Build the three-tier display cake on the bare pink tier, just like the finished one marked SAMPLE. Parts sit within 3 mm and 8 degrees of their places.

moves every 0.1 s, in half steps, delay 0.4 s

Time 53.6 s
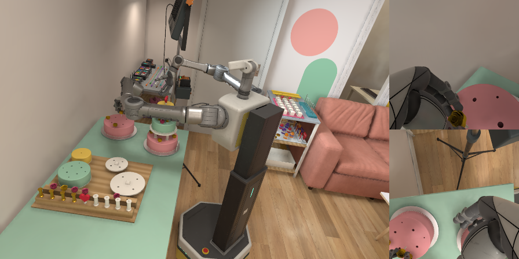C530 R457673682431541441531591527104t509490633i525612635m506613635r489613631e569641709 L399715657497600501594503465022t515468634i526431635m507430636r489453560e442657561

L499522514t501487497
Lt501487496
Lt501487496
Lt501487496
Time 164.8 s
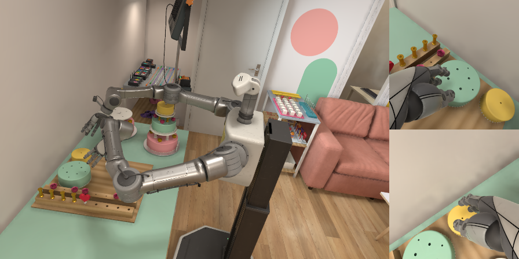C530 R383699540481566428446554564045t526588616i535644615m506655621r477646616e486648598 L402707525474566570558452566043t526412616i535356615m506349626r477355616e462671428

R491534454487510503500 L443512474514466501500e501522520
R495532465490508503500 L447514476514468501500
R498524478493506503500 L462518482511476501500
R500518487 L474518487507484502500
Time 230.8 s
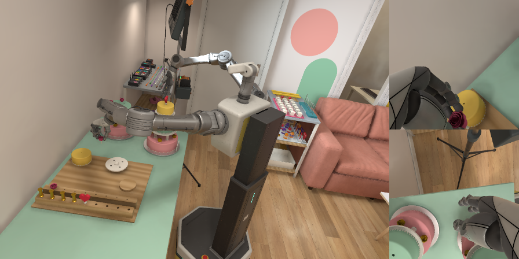C530 R456672681431541441531591527045t526588616i535645615m506655621r477646616e569611691 L396705558496600501595504468022t515470634i526433635m506432635r489454560e460630474

L504470613501516502500t500488497
L503470611501514502500t500488497
L503470611501514502500t500488497
L504468613501514502500t500488497
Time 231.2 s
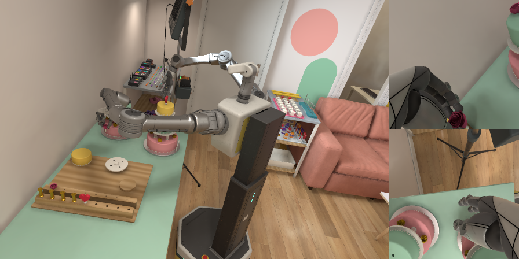C530 R456672681431541441531591527045t526588616i535645615m506655621r477646616e569611691 L395699581496600502591504459022t515470634i526433635m506432635r489454560e449639487

L503468611500514500500t500488497
L503468611501514502500t500488497
L504470610501516502500t500488497
L504474607501514502500t500488497
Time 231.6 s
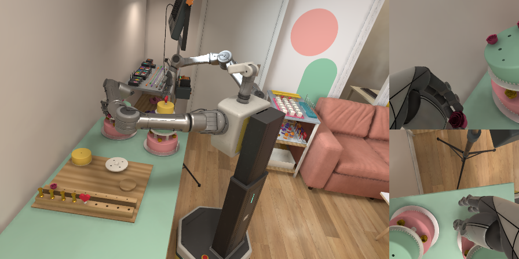C530 R456672682431541441531591527045t526588616i535645615m506655621r477646616e569611691 L395693605497600502586504449022t515470634i526433635m507432635r489454560e442645506

L503480603501514502500t500488497
L503498577501510502500t500488497
L502514547501506502500t500488497
L501516517t500488497
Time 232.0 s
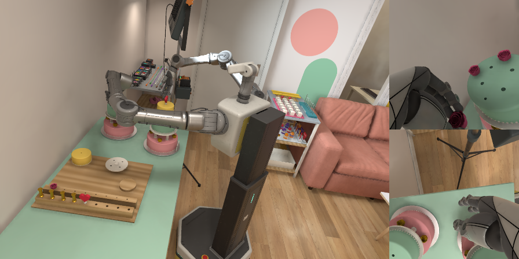C530 R456672682431541441531591527045t526588616i535645615m506655621r477646616e569611691 L395687628497600502580504441022t515470634i526433635m507432635r489454560e438647526

Lt500488497
L503498497t500488497
Lt500488497
L503500500t500488497
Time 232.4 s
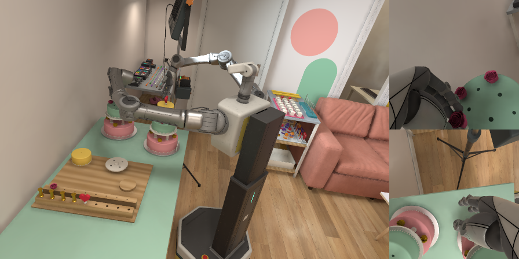C530 R456672682431541441531591527045t526588616i535645615m506655621r477646616e569611691 L395689639497600502577504436022t515470634i526433635m507432635r489454560e438648537

L502508499t500488497
L502518496t500488497
L502526496t500488497
L503530497t500488497
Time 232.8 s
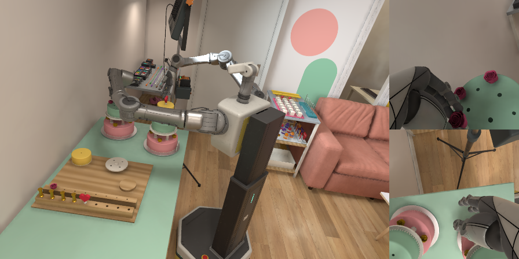C530 R456672681431541441531591527045t526588616i535645615m506655621r477646616e569611691 L395689639497600503577504437022t515470634i526433635m507432635r489454560e438649537

L506532501t499488497
L506528501t500491498i499505499m500504499
L503518500t500497500i500502500m500501500
Lt500501500i500499500m500499500
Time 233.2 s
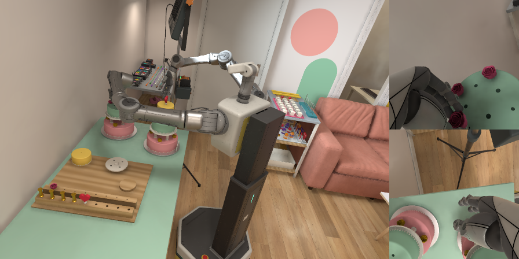C530 R456672681431541441531591527045t526588616i535645615m506655621r477646616e569611691 L394694639497600503577504437022t515470634i526433635m507432635r489454560e438651536

hold
Li500499500m500499500
Lt500501500i500499500m500499500
Lt500503500i500497500m500497500
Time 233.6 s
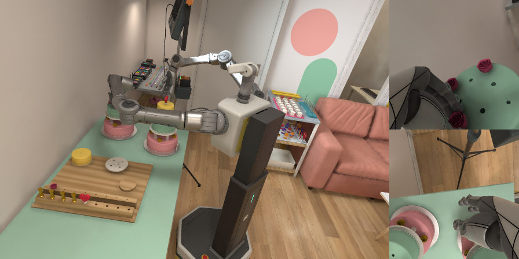C530 R456672681431541441531591527045t526588616i535645615m506655621r477646616e569611691 L395699639497600503577504437025t515472634i526432636m507430636r489454560e438653536

Lt499505500i500493500m500494500r500501503
L504496499t499504500r500502506
Lt500501500r500502508
L504492499t500499500r500502507
L502472496r500501505
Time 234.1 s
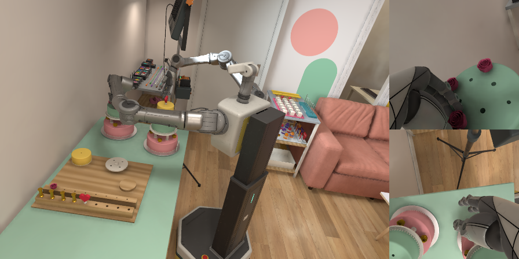C530 R456672681431541441531591527045t526588616i535645615m506655621r477646616e569611691 L394699639497600503577504437029t515473634i526429635m507428636r489454560e438653536

L500452484498498501500t500501500i500498500m500499500r500500503
L491450451498492501500t500501500
L483464416500486500500m500499500
L477488395502482499500
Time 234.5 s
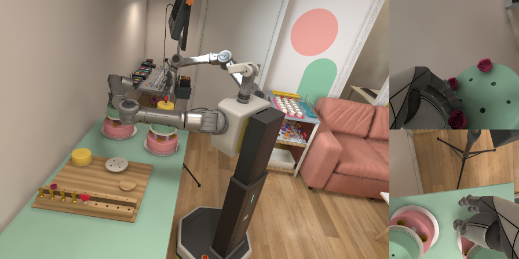C530 R456672681431541441531591527045t526588616i535645615m506655621r477646616e569611691 L395698639497600503577504437035t514475634i526424636m507424636r489457569e438652536

L475508389500482500500
L475522389500482500500
L475526389499482498500
L476528391499482498500
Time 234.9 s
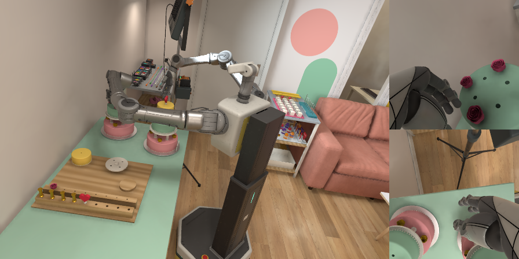C530 R456672682431541441531591527045t526588616i535645615m506655621r477646616e569611691 L392690627496600503581505442038t514476634i526422636m507423636r489456571e438647524

L476528391499482498500
L476530391500482500500
L476530391498482501500
L476530391498480501500
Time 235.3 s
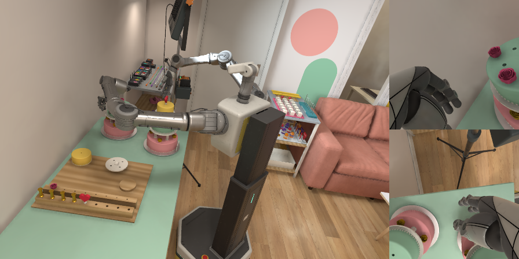C530 R456672681431541441531591527045t526588616i535645615m506655621r477646616e569611691 L386695604496600502588504453038t514476634i526422636m507423636r489456571e441646506

L476528391500480500500
L476528391500482500500
L475528389500482500500
L476528391499482498500
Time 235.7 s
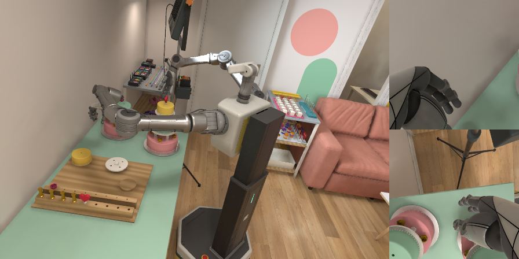C530 R456672681431541441531591527045t526588616i535645615m506655621r477646616e569611691 L380701581496600502593505465038t514476634i526422636m507423636r489456571e447644492

L475530389499482498500
L475530389498482501500
L476530388498482501500
L477528390500482500500
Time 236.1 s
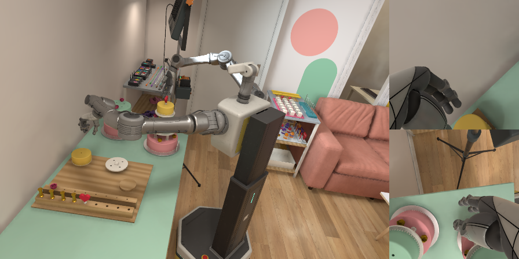C530 R456672681431541441531591527045t526588616i535645615m506655621r477646616e569611691 L375708559496600502597505478038t514476634i526422636m507423636r489456571e453640481

L476528391500482500500
L475528389498480501500
L476530391498480501500
L476528391500482500500
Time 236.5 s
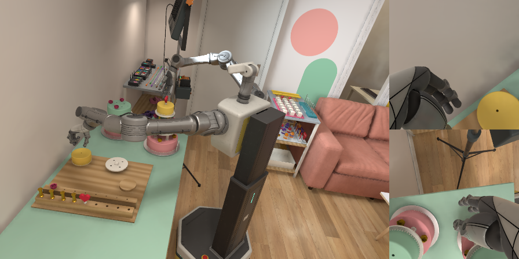C530 R456672681431541441531591527045t526588616i535645615m506655621r477646616e569611691 L369715536496600500599504490038t514476634i526422636m507423636r489456571e457637475

L476528391501482502500
L476530394500482503500
L479532401498484501500
L484532426498488501500
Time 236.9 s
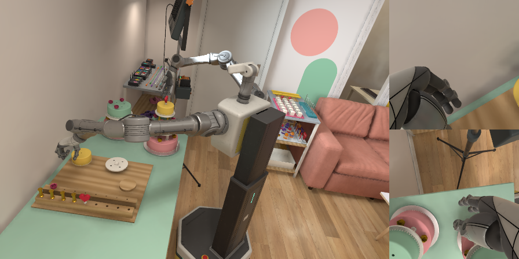C530 R456672681431541441531591527045t526588616i535645615m506655621r477646616e569611691 L364721513496600500600504504038t514476634i526422636m507423636r489456571e460637471

L492530452498492501500
L498518478
hold
L503496500
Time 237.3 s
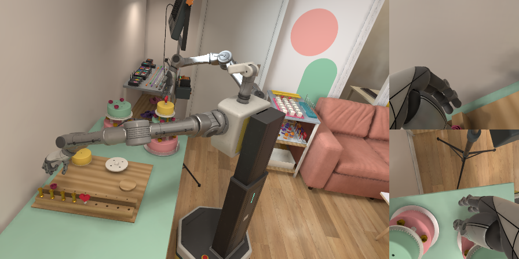C530 R456672681431541441531591527045t526588616i535645615m506655621r477646616e569611691 L358728492496600499599504516038t514476634i526422636m507423636r489456571e460642470

L504496502500498500500
hold
hold
L502510499
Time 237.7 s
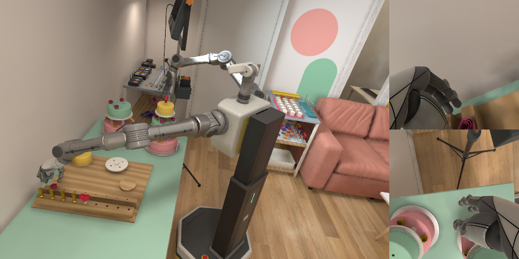C530 R456672681431541441531591527045t526588616i535645615m506655621r477646616e569612691 L357732488496600499598504518038t514476634i526422636m507423636r489456571e460644470

L502522499
L503530497
L503528497
L504526499
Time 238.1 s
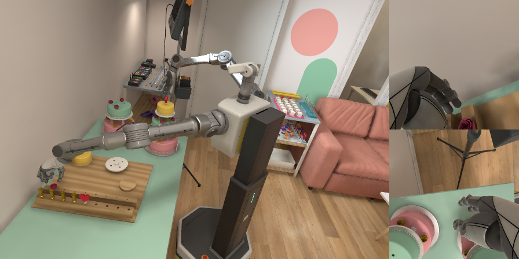C530 R456672681431541441531591527045t526588616i535645615m506655621r477646616e569611691 L357732488496600499598504519038t514476634i526422636m507423636r489456571e459644471

L503522500
L503510500
hold
hold
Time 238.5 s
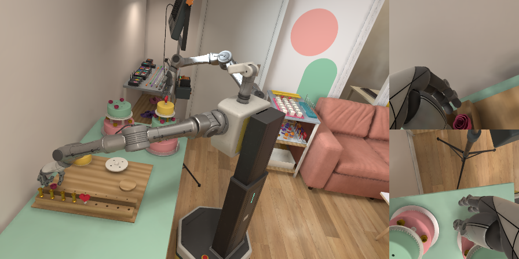C530 R456672681431541441531591527045t526588616i535645615m506655621r477646616e569611691 L357738487496600499598504519038t514476634i526422636m507423636r489456571e458648471

Lt500498500i500502500m500503500
Lt501495500i500506500m500506500
L503498500
Lt501496500i500506500m500506500
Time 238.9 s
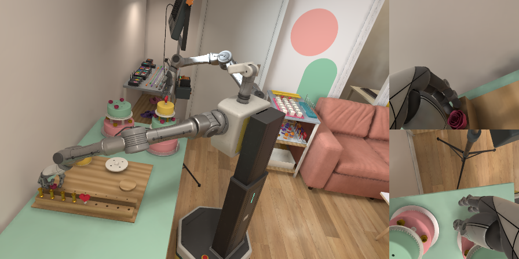C530 R456672681431541441531591527045t526588616i535645615m506655621r477646616e569611691 L357741487496600499598504519038t514476634i526422636m507423636r489456571e458650472

Lt501496500i500506500m500506500
Li500506500m500506500
Lt500501500i499506500m500501499
Lt500498499i499502499m500503498
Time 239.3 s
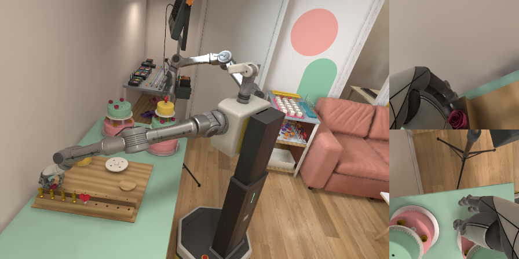C530 R456672681431541441531591527045t526588616i535645615m506655621r477646616e569611691 L357741487496600499598504519027t515471634i526428636m507429636r489456571e458650472

Lt501492498i499503499m500505498r500500499
Lt501488497i499503498r500500497
L504492499t501489498
L504474499t501490498i499504499r500500497
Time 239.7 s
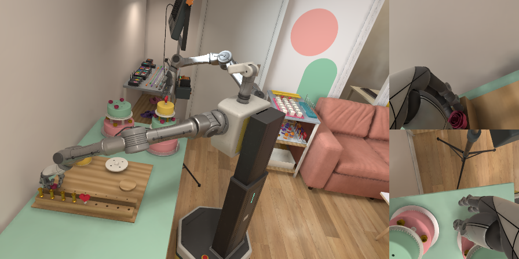C530 R456672681431541441531591527045t526588616i535645615m506655621r477646616e569611691 L357741487496600499598504519024t515472634i526433636m507432635r489456571e458650472

L504454502t501491498m500505498r500500497
L507434512t500491498r500500497
L511426527500502500500
L520430553t500491498r500499497
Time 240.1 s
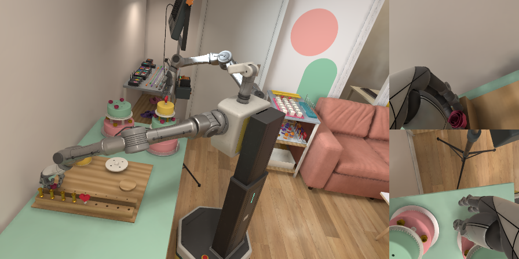C530 R456672681431541441531591527045t526588616i535645615m506655621r477646616e569611691 L357739487496600499598504519022t515470634i525432635m507432636r489456568e458649471

L530444581500502500500t500490498m499506498
L535458600500504500500t500489497i500506498r500499497
L536464605t501488497m499507497r500499497
L536468605502504499500t501487497i499506498
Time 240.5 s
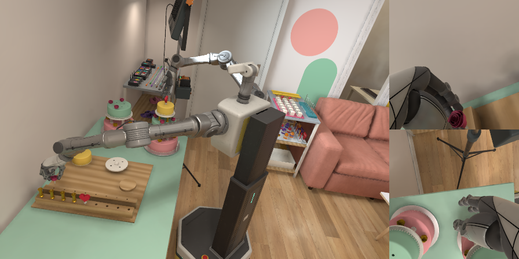C530 R456672681431541441531591527045t526588616i535645615m506655621r477646616e569612691 L359726493496600499598504518022t515470634i525432636m507432636r489456565e460639470

L536470602t501487496r500499499
L538470603500504500500t500487497r500499499e482506522
L537468606t500487497e479508528
L537468606500504500500t500487497
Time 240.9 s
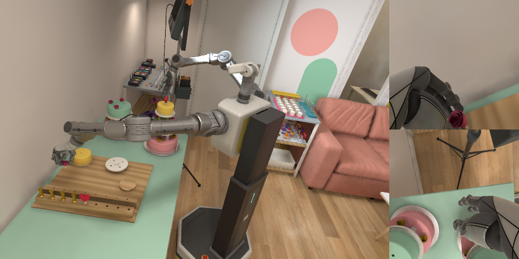C530 R456672682431541441531591527045t526588616i535645615m506655621r477646616e569612691 L365719513495600499599505516021t515470634i526433635m506432635r489455561e460635472

L538470603t500487497
L538470603500504497500t500487497
L538470603t500487497
L536468605500504500500t500487497
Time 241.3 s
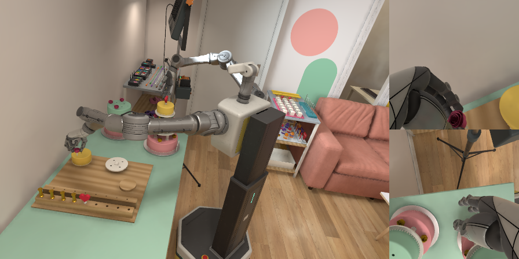C530 R456672681431541441531591527045t526588616i535645615m506655621r477646616e569611691 L372713535495600499599505514021t515470634i526433635m506433635r489454560e457636476

L536468605t500487497
L539470605500504500500t500487496
L538470603t500488497m500505498
L538470603500504500500t500487496m500506498
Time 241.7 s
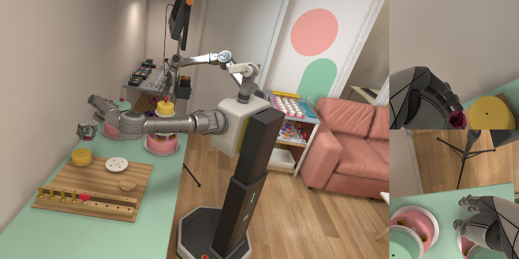C530 R456672681431541441531591527045t526588616i535645615m506655621r477646616e569611691 L379707556496600499599504511021t515470634i526433635m506433635r489454560e451640484

L538468603500504500500t499487497
L538470603t499489497m500505498
L538470603500504500500t499491498i500504499
L538470603t499490498
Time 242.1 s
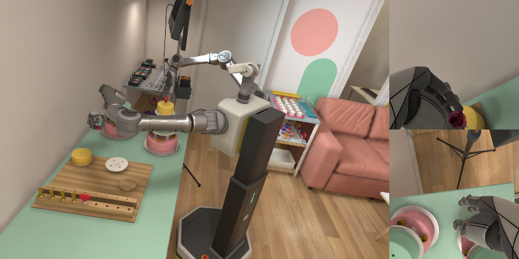C530 R456672682431541441531591527045t526588616i535645615m506655621r477646616e569611691 L386701578496600499599504509021t515470634i526433635m506432635r489454560e444644498

L538468603500504500500t499489497i499505498
L538468603t499490498i499504499
L536470602501504502500t499489497
L538472603501504502500t499490497
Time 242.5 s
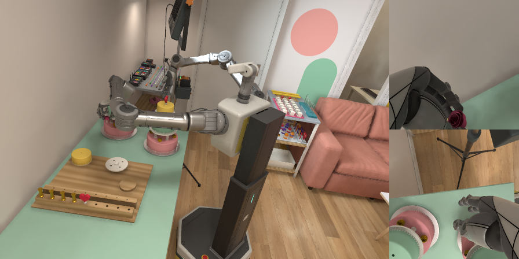C530 R456672682431541441531591527045t526588616i535645615m506655621r477646616e569611691 L393695599496600499600504507021t515470634i526433635m506432635r489454560e440646515

L538472603t499490497
L539474605500504500500t499489497i499505498
L539478605t499488497i499506498m500506498
L536486602501504502500t499487497
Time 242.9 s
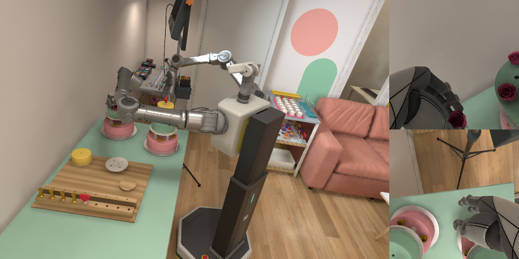C530 R456672682431541441531591527045t526588616i535645615m506655621r477646616e569611691 L400690621496600500600504504021t515470634i526433635m506432635r489454560e438646534

L534494593t499487497
L527508568501502502500t498487497
L517520540t498487497
L508516517t498487497
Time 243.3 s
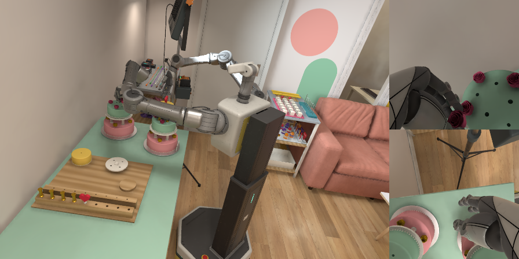C530 R456672682431541441531591527045t526588616i535645615m506655621r477646616e569611691 L407686643496600500600504502021t515470634i526433635m506432636r489454560e441644555

L503506503t498491498i499504499m500505499
Lt498491498
Lt498491497
Lt498491498
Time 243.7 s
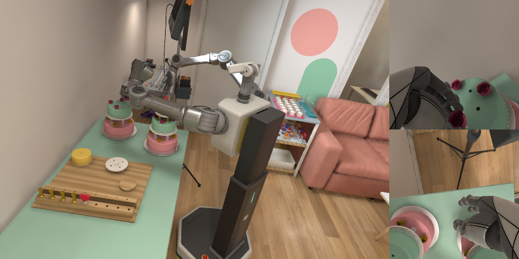C530 R456672682431541441531591527045t526588616i535645615m506655621r477646616e569611691 L411689653496600499600504501021t515470634i526433635m506432636r489454560e444645565

Lt498491498
L503498497t497491498
Lt497491498
Lt497491497
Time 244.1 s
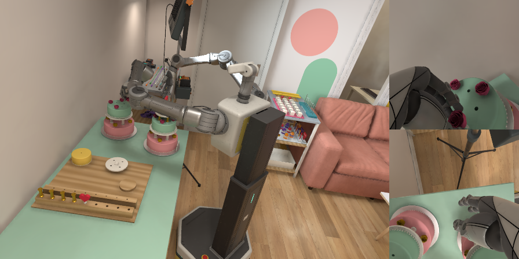C530 R456672682431541441531591527045t526588616i535645615m506655621r477646616e569611691 L411689653496600500600504501022t515470634i526433635m506432636r489454560e444645565

Lt497491497
Lt497491498
Lt497491498
L502504496t497491498
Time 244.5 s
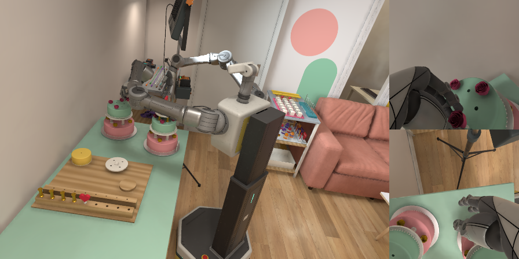C530 R456672682431541441531591527045t526588616i535645615m506655621r477646616e569611691 L411689653496600500600504501022t515470634i526433635m506432636r489454560e444645565

L499514493t497490498
L498524494t497490498
L500532497t497491498
L502534499t497491497
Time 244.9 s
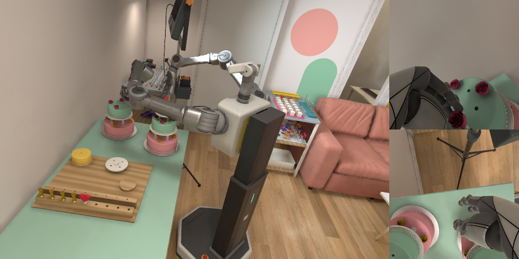C530 R456672682431541441531591527045t526588616i535645615m506655621r477646616e569611691 L411689653496600500600504501022t515470634i526433635m506432636r489454560e444645565

L503534500t497491497
L503526500t498495499i500502500m500502499
Lt500500501i500500501m500501500
Lt500501500i500499500m500499500
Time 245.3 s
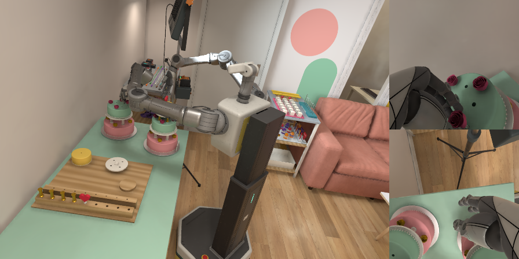C530 R456672682431541441531591527045t526588616i535645615m506655621r477646616e569611691 L410696652496600500600504501022t515470634i526433635m506432636r489454560e444648564

hold
Lt500501500i500499499m500499500
Lt500501500i500498500m500498500
Lt499505500i500495500m500495500r500500501
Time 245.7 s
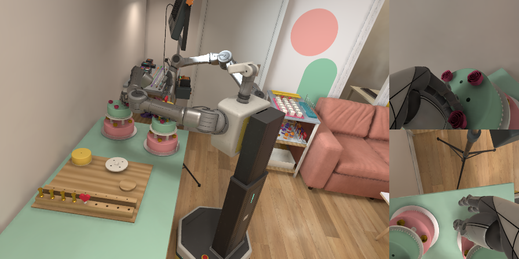C530 R456672682431541441531591527045t526588616i535645615m506655621r477646616e569611691 L410699653496600500600504501024t515471635i526432636m506432636r489454560e444650564

Li500493500m500492499r500502505
Lt500503500m500494499r500503507
L502498499t500499500m500497499r500503507
L502486496r500501506
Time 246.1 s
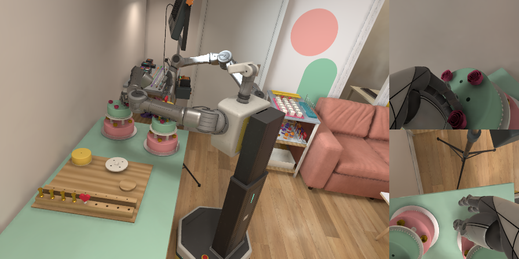C530 R456672682431541441531591527045t526588616i535645615m506655621r477646616e569611691 L410699652496600500600504501028t515473634i526429635m506429636r489454560e444650564

L501462489r500500504
L498446466500496500500t500498500r500499503e494486479
L496450431500490500500t500494499i499503500m500502500r500499500e485486453
L491468399500486500500t500499500i500501500m500501500r500500501
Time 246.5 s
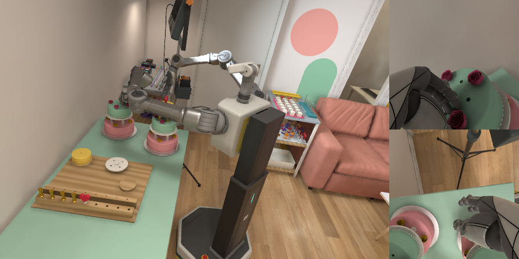C530 R456672682431541441531591527045t526588616i535645615m506655621r477646616e569611691 L410699652496600500600504501036t514475634i526424635m507423635r489457568e444650564

L488486386500484500500t500498500i500501500
L487504382499484498500t500502500m500501500
L487512382499484498500t500501500
L488518384499484498500
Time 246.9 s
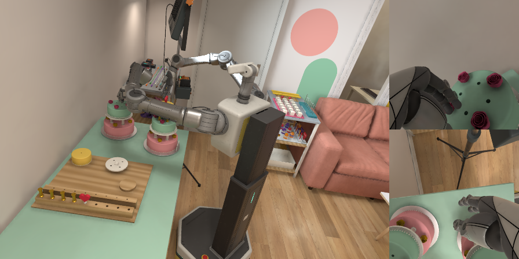C530 R456672682431541441531591527045t526588616i535645615m506655621r477646616e569611691 L409689640495600500600505507030t515471634i525426635m506424635r489456570e441646554

L490520382499484498500
L490520382499484498500
L488522384499484498500
L488522384499484498500
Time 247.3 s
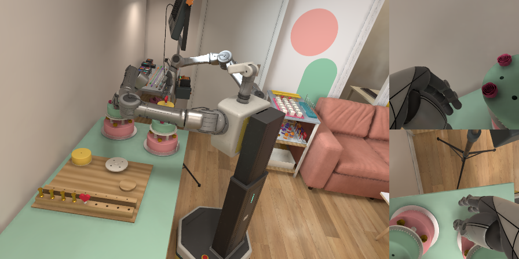C530 R456672682431541441531591527045t526588616i535645615m506655621r477646616e569611691 L406692616495600500598505518032t515473634i526425635m506425635r489457571e438645533

L488522384497484500500
L489520385497482500500
L489520385499482498500
L489520385500484500500
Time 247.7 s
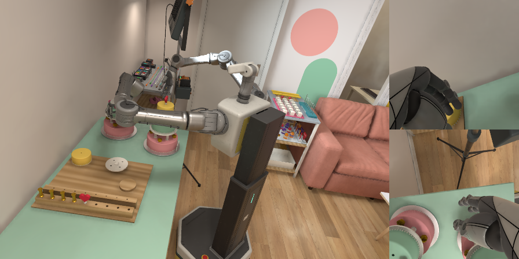C530 R456672681431541441531591527045t526588616i535645615m506655621r477646616e569611691 L403697592496600500596504529032t515473634i526425635m506425635r489457571e440644513

L491520384500484500500
L489518385500484500500
L489518385500484500500
L489520385497484500500
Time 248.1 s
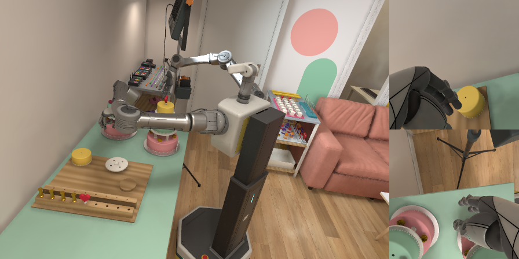C530 R456672681431541441531591527045t526588616i535645615m506655621r477646616e569611691 L400702568496600499592504540032t515473634i526425635m506425635r489457571e446641494

L489520385497484500500
L488520386500484500500
L488520386500484500500
L488520384500484500500
